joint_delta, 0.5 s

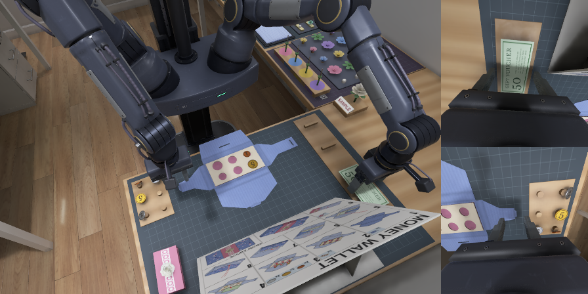R joints -10 38 -9 111 -26 35 24, 433 -184 55, 0 0 -100, 0 -100 0, 42. L joints 8 65 -3 47 -19 66 -3, 649 302 39, 0 0 -100, -2 -100 0, 85. Torso joints 523. Base. Camera 799 -152 694, -54 16 -82, 38 92 -7

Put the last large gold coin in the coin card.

R671461496488497490322500 L500501500499500500500500 B500500500
